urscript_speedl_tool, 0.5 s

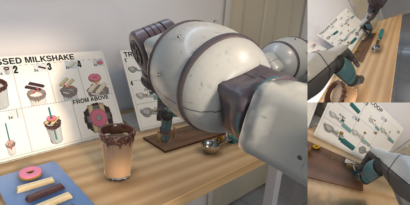R 232 362 976, -4 99 11, -41 -11 91, 0, tips 21 47 152, 25 66 155, 9 54 87. L 37 279 678, -1 100 0, -10 0 -99, 22, tips 22 -29 153, 23 -87 155, 8 -54 93. Camera 396, 1 29 96, 100 -2 0

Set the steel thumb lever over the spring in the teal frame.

speedl(in_tool([0.002, -0.060, -0.096, 0.00, 0.01, -0.06]), a=5) # right
rq_move(255) # right
set_thumb([0.000, 0.000, 0.000]) # right
set_index([0.000, 0.000, 0.000]) # right
set_middle([0.000, 0.000, -0.009]) # right
speedl(in_tool([0.000, 0.000, 0.000, 0.00, 0.00, 0.00]), a=5) # left
rq_move(209) # left
set_thumb([0.000, 0.000, 0.000]) # left
set_index([0.000, 0.000, 0.000]) # left
set_middle([0.000, 0.000, 0.000]) # left
